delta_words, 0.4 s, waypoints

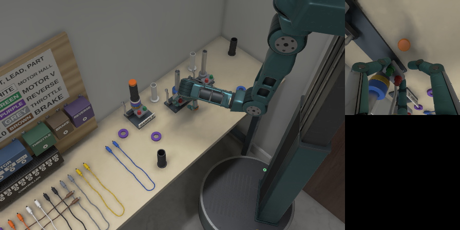R 51 1277 958, -10 99 12, -35 8 -93, 50, tips 0 -39 152, 19 11 149, -34 19 152. Base. Camera 1338, -1 82 57, 100 1 0

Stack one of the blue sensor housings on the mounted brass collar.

R right 2 away 2 ccw 2 close 11t500509498i504502501m511494497 B500500500
